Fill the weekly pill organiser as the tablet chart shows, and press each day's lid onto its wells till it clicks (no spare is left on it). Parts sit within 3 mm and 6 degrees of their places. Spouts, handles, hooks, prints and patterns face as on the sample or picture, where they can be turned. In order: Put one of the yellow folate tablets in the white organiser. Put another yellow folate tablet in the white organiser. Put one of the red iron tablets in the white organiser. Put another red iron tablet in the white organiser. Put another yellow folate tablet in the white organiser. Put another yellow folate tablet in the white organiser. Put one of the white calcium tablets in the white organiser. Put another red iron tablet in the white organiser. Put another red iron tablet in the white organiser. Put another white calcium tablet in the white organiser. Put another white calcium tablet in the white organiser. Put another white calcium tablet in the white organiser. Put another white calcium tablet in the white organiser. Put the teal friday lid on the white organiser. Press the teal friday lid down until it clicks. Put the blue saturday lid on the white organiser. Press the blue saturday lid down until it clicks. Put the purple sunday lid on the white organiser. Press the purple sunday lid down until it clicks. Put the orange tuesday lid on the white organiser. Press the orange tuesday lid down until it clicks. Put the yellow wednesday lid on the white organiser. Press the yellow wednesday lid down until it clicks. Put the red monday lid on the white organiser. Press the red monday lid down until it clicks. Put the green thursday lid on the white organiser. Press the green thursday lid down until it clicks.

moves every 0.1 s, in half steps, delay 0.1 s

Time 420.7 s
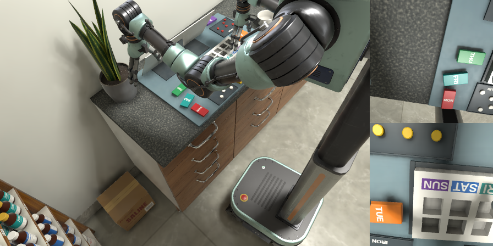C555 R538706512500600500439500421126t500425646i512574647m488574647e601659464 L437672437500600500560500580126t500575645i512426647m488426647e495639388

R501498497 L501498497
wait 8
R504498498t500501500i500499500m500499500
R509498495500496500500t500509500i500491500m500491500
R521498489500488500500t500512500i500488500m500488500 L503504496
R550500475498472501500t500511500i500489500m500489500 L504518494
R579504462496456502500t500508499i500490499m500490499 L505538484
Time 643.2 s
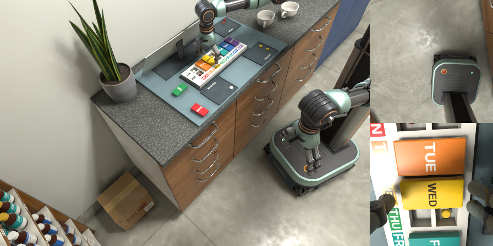C555 R498711490500600500429500571076t500453645i512546646m488546646e574651515 L564697353500600500458500591126t500575645i512426647m488426647e635655386

R544498462496500497500
R537502468496500497500
R524512481
R510520493
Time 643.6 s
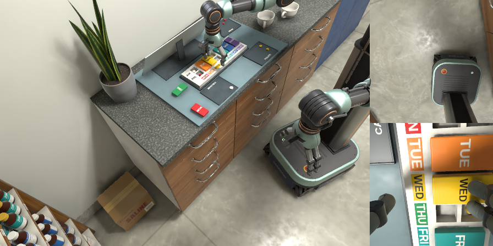C555 R505710483502600498429503571076t500453645i512546646m488546646e579654513 L564697353500600500458500591126t500575645i512426647m488426647e635655386

R502528499
R503532501
R504536500i500502501m500502501
R503536501m500502502
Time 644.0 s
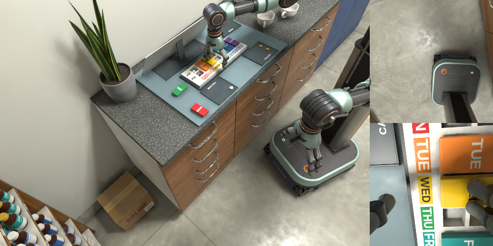C555 R506712482500600499430501571075t500453645i512545645m488545645e580654512 L565697353500600500458500591126t500575645i512426647m488426647e635655386

Ri500503502m500503502
hold
Rm500503503
hold
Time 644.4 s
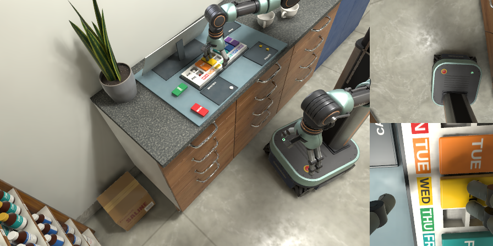C555 R506712482498600500430498571075t500453645i512545645m488545645e580655511 L565697353500600500458500591126t500575645i512426647m488426647e634655386

R503532501i500504503m500504503
R503522501
R501510502i500505502
R500496504493498490500m500503502
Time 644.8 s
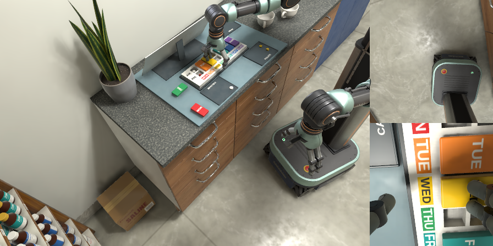C555 R507712482499600501430498571076t500453645i512546647m488546647e580655511 L565697353500600500458500591126t500575645i512426647m488426647e634655386

R500482504
R500478504
R503480501t500497500i500502499m500502499
R506488499i500500498m500501498
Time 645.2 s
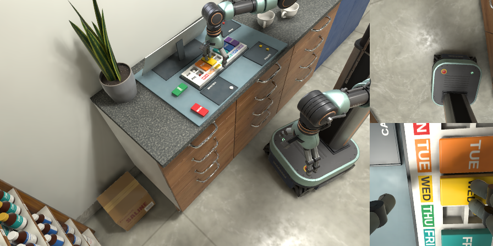C555 R506710482502600498429503571079t500453645i512549648m488549648e579655512 L563697353500600500458500591126t500575645i512426647m488426647e634655386

R507492492498498501500i500500499
R514496470500494500500m500500499
R523500443501488502500
R533500411501480502500
